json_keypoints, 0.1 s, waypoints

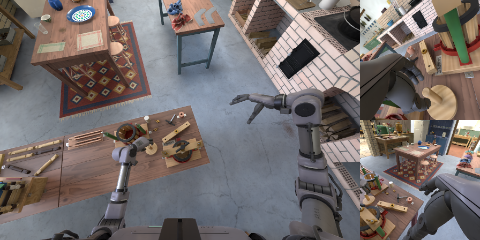R 461 -291 459, -26 42 -87, 86 52 0, 96, tips 15 -12 123, 26 105 124, 5 106 125, -16 106 122, -40 102 103. L 352 228 115, 4 -4 -100, -71 71 -6, 41, tips 15 -19 125, 23 -74 125, 5 -74 125, -11 -40 66, -27 -38 59. Base. Head 0 69. Camera 216 0 981, 36 0 -93, 0 -100 0
{"right": {"points": [491.6, -341.6, 563.2, 411.2, -321.3, 458.8, 510.7, -261.5, 458.4], "thumb": [15.1, -12.1, 123.1], "index": [25.9, 105.4, 124.4], "middle": [5.0, 106.3, 125.3], "ring": [-16.1, 106.2, 121.7], "little": [-39.7, 102.0, 103.2]}, "left": {"points": [347.7, 233.0, 234.5, 330.5, 249.1, 113.0, 373.4, 206.2, 116.4], "thumb": [14.7, -18.7, 124.7], "index": [23.0, -74.4, 125.4], "middle": [5.0, -74.4, 125.4], "ring": [-11.3, -40.0, 66.0], "little": [-27.1, -37.6, 59.1]}, "base": [0.0, 0.0, 0.000], "head": [0.001, 1.199]}

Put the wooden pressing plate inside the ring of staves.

{"right": {"points": [490.8, -341.2, 563.8, 410.9, -320.9, 459.1, 510.6, -261.6, 458.7], "thumb": [15.0, -12.0, 123.1]}, "left": {"points": [348.9, 233.3, 223.3, 335.3, 245.3, 102.2, 370.1, 211.1, 104.8], "thumb": [14.7, -24.7, 124.7], "index": [23.0, -69.4, 125.4], "middle": [5.0, -70.4, 125.4], "ring": [-11.3, -39.9, 66.1], "little": [-27.3, -37.8, 59.3]}, "base": [0.0, 0.3, 0.000], "head": [0.007, 1.198]}
